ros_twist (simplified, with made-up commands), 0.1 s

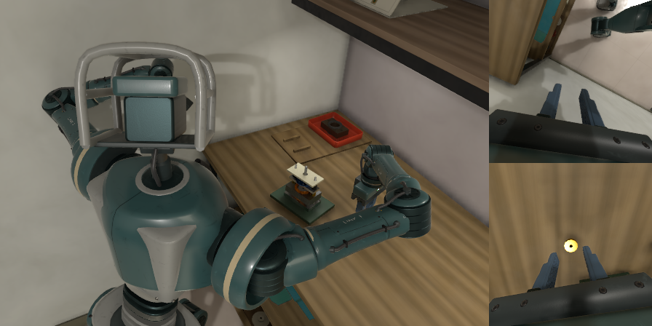R 565 -232 59, 0 0 -100, -99 16 0, 42. L 330 330 221, 0 0 -100, -99 17 0, 32. Base. Camera -341 -491 930, 62 49 -62, 62 -78 1

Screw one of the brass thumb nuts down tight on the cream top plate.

right_twist: {linear: {x: 0.000, y: 0.000, z: 0.000}, angular: {x: 0.00, y: -0.01, z: -0.07}}
right_gripper: {position: 0.042}
left_twist: {linear: {x: 0.000, y: 0.000, z: 0.000}, angular: {x: 0.00, y: 0.00, z: 0.00}}
left_gripper: {position: 0.032}
cmd_vel: {linear: {x: 0.000, y: 0.000}, angular: {z: 0.00}}
